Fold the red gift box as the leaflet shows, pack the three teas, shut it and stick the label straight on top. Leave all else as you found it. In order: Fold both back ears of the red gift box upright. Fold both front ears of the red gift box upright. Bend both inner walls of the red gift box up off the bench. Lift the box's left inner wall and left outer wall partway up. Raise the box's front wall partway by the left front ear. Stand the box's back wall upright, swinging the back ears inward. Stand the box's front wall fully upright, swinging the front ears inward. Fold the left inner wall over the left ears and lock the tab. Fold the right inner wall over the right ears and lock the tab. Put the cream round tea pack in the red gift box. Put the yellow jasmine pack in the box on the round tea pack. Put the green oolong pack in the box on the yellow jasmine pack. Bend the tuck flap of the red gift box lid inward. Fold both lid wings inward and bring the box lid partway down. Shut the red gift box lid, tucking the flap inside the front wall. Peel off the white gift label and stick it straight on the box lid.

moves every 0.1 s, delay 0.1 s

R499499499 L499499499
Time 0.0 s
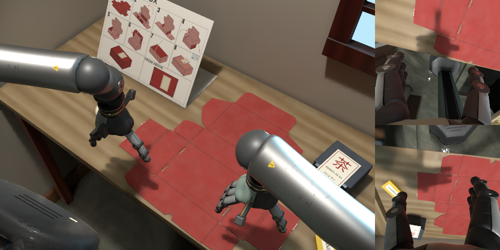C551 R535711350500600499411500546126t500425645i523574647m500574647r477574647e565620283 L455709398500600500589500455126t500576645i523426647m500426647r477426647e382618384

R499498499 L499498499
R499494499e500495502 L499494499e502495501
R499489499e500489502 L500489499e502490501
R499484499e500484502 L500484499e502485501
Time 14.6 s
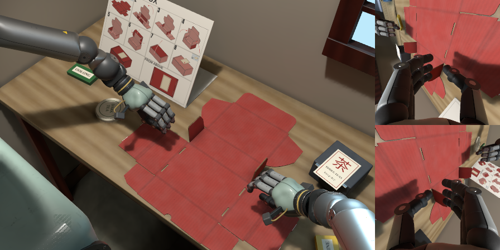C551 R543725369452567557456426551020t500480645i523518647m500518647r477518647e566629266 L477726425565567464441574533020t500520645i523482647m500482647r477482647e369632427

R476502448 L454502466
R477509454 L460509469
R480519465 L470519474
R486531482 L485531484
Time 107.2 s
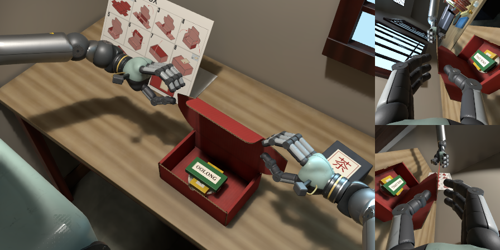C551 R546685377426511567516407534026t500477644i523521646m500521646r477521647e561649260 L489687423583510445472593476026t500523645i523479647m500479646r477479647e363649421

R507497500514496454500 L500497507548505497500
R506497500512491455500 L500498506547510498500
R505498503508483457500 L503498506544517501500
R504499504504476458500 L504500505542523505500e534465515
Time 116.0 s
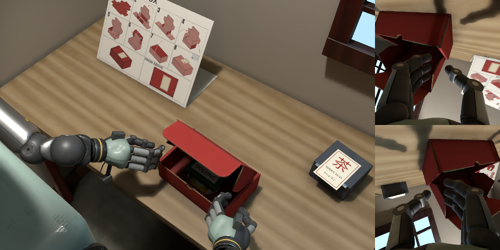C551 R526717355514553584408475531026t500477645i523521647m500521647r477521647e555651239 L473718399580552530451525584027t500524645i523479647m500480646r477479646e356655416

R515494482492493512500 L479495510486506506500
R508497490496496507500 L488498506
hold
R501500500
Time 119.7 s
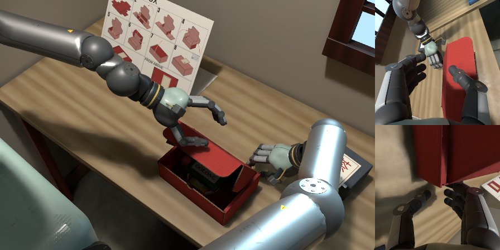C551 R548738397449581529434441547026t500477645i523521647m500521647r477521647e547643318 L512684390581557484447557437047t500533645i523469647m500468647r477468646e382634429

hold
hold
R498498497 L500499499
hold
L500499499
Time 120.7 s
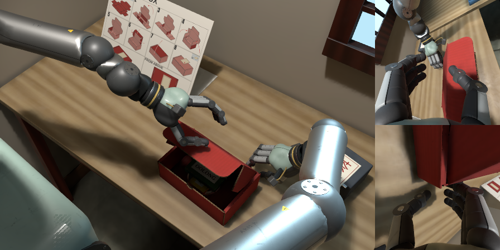C551 R548738397449581529434441547026t500477645i523521647m500521647r477521647e547642317 L512684391581557484447557437047t500533645i523469647m500468647r477468646e382634429

L494517496500501500500e498507498
L494517494e499507498
L495515494e500507498
L495516495
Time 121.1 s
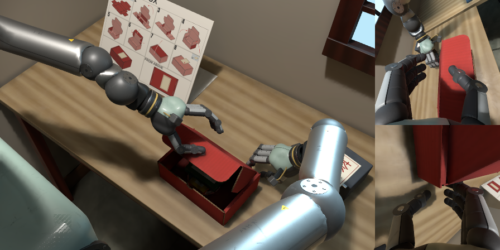C551 R548738397449581529434441547026t500477645i523521647m500521647r477521647e547642317 L510691389580557483446557438046t500532644i523469647m500468647r477468646e381636429

L497517497t500501501
L499516499
L501516501t500502501
L502515502
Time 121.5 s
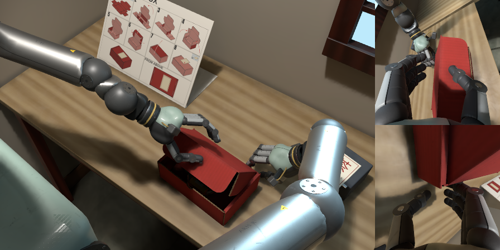C551 R548738397449581529434441547026t500477645i523521647m500521647r477521647e547642317 L508698388580557483446557438047t500533645i523469647m500468647r477468646e380640428

L503514503
L505513505
L504513504
Ri500501500 L501514500
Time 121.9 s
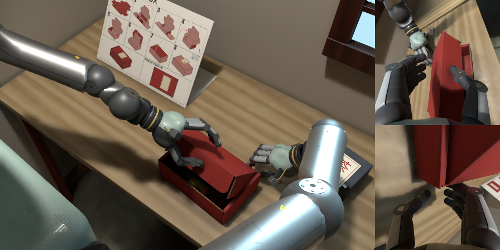C551 R549738397449581529434441547026t500477645i523520647m500521647r477521647e547642318 L509704389580557482446557438048t500534645i523469647m500468647r477468646e381643427

L498516497t500499500
L496517495e501507498
L495519494
Ri500502500 L494521494
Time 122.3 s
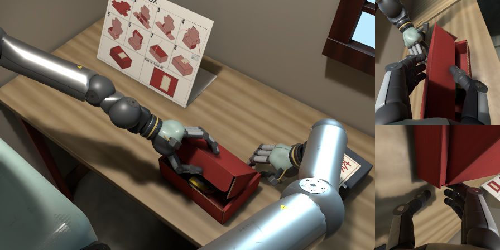C551 R549738397449581529434441547026t500477645i523520646m500521647r477521647e547642318 L508711387580557483446557438048t500534645i523469647m500468647r477468646e381646426

L494522494t500498500
L495521494r500503500
L496516495r500505500
Lt500496499i500502500m500502500r500504500
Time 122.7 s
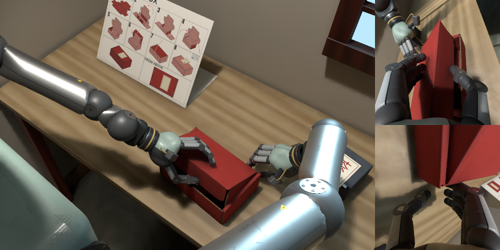C551 R549738397449581529434441547026t500477645i523520646m500521647r477521647e547642318 L506720385580557483446557438049t500535645i523469647m500468647r477463647e381651424

Ri500503501 Lt500492498i500504499m500504499r500506499
Lt500488497i500506499m500506499r500508499
hold
L500500500496499503500t500496499i500501500m500501500r500504500
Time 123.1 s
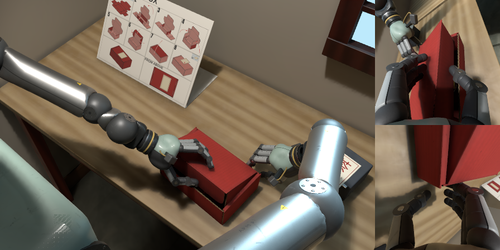C551 R549738397449581529434441547026t500477645i523521647m500521647r477521647e547642318 L506721384581557483446558438044t500532645i523473646m500471646r477462646e380652424

L499499499491500507500t500502501i500498501r500501501
L499498498488500511500t500503501i500497500m500499500r500500501
L499497498485500514500i500498500r500502500
L499498498484500514500t500500501i500498500r500503500e518486506
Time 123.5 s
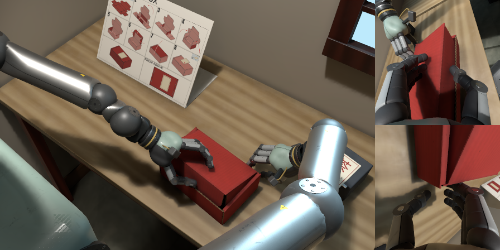C551 R549738397449581529434441547026t500477645i523521647m500521647r477521647e547642318 L505720384574563476441543432047t500535645i523472646m500471646r477459647e382650425

L498500498485500513500t500501500i500498500m500498500r500502500
L497503497488500512500t500504500i500494500m500495500r500499500
L497505497489500510500t500508499i500489500m500490500r500495500
R502492498 L498507497491500508500i500489500m500490500r500495499
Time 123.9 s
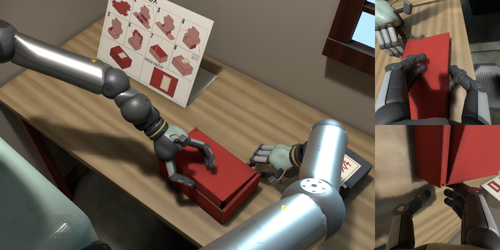C551 R549738397449581529434441547026t500477645i523521647m500521647r477521647e547642317 L505720383563568464436519425051t500537645i523468646m500468646r477457647e388646427

R508482497 L498507498493501506500i500493500r500496500
R517470490i500501500 L499507499495501505500r500497500
R523461479i500499500 L500508500496500504500t500501500
R525458470 L500507499
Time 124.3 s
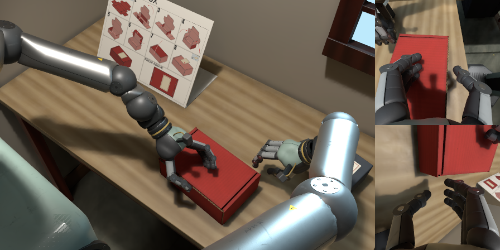C551 R554729395449581529434441547026t500477645i523523647m500521647r477521647e550638315 L504723383558569457435507425065t500543645i523460646m500459646r477453646e392646426

R524459464m500499500r500499500 Lr500498501
R513469466500506500500t500501500i500498500 L499500499
R502479472501515498500 L499492499
R497483475503521496500e517515425 L500484500i500501500m500501500r500499501
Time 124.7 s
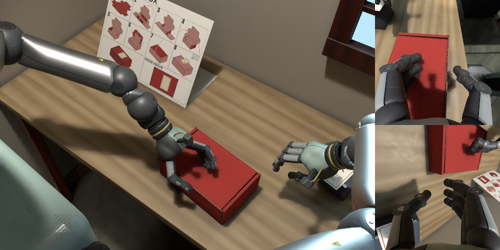C551 R562714381452581533437442551025t500478645i523521647m500520647r477520647e560628297 L504723383557570457435506424066t500543645i523460646m500459646r477453647e392647426

R494482476504524495500e507524428 L501479503502505499500t500496500i500504500m500504500r500505500
R491482474504528495500 L500479509507513497500t500493500i500507500m500507500r500509500
R489482473505532494500 L502481516511519496500t500489500i500510500m500510500r500511499
R486481473506534493500 L503488522514525495500t500488500i500511500m500511500r500511500e526473504
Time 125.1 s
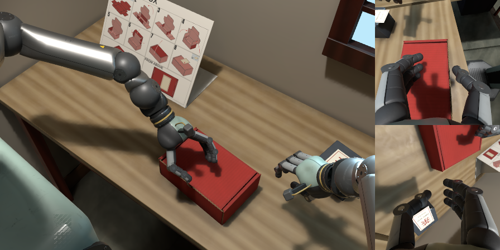C551 R561707370477582552457443570024t500478645i523520647m500520647r477520647e565635264 L505715386553571454426513434058t500539645i523464646m500464646r477457647e393641428

R486482473506535493500 L504494527517530493500t500488500i500512500m500512500r500511500
R491486477506537494500 L505495529518533492500t500488500i500512500m500512500r500512500
R500495488508537496500 L505496528518533493500t500488500i500512500m500511500r500512500
R517509507510536500500 L505495528519533493500t500493500i500505500m500504500r500512500
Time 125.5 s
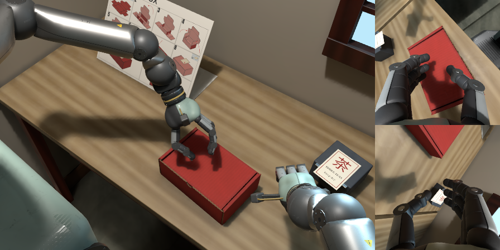C551 R558700360516577561492439579024t500478645i523520647m500520647r477520647e562634243 L507713397539578452408533478031t500526645i523477647m500477646r477470647e404630429

R532521522512536503500 L505496528519533492500t500495500i500505500m500505500r500512500e535469492
R539527529513536504500 L505496528519532492500t500496500r500505500
R537527528513533504500 L504495528519532492500r500505500
R529522523511526503500e497524533 L503495526519533493500t500496499i500502500r500501500
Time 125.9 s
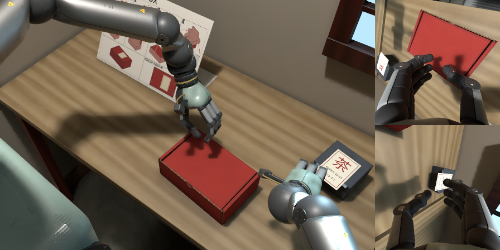C551 R573709369546568557534427559024t500478645i523520647m500520647r477520647e562643251 L509711410526587459416542535019t500519645i523483647m500483646r477481647e418617426

R519513515507518501500 L502496523518530493500t500499500i500501500m500500501
R509505508503509500500 L502496519514524494500i500499500m500501500r500501500
L500497513510517496500i500499500
L499498506505508498500
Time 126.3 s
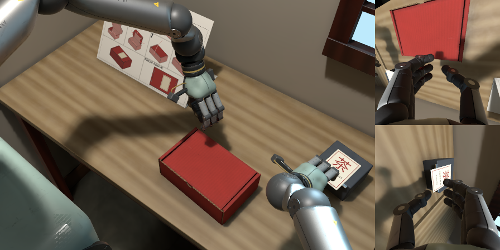C551 R580714375556565551548424544024t500478645i523520647m500520647r477520647e560651261 L511710420520593470442536573017t500518645i523484647m500483647r477483647e427609421

Lr500501500
R499499500
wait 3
R499499501
R498499502 L498499500
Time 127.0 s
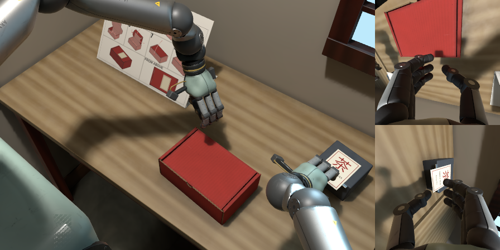C551 R580715375556565551548424544024t500478645i523520647m500520647r477520647e560651261 L511710421520594472446534577016t500518645i523484647m500484647r477484647e428607421

hold
R499498500 L498500500
hold
Ri500499500m500499500r500499500
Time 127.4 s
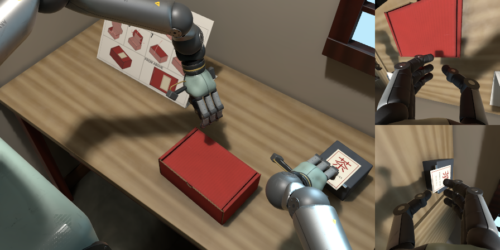C551 R580714376556565551548424544024t500478645i523520647m500520647r477520647e560651262 L511710421520594472446534577016t500518645i523484647m500484647r477484647e428608421

R499504501503500497500t500502499i500498499r500498499
R499510501507501492500t500501500i500499500r500499500e500500500
R500514500509501490500e501498505
R502513500510501489500
